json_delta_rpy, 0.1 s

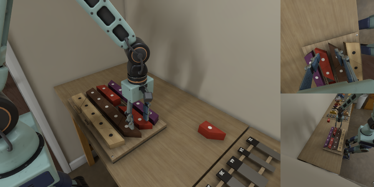R 413 -59 87, 0 1 -100, -100 0 0, 61. Base. Camera 137 -432 537, 50 65 -57, 78 -62 -3

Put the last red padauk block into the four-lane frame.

{"arm": {"position": {"x": 20.1, "y": -16.4, "z": -0.2}, "rotation": {"roll": 0.0, "pitch": 0.0, "yaw": -0.4}}}
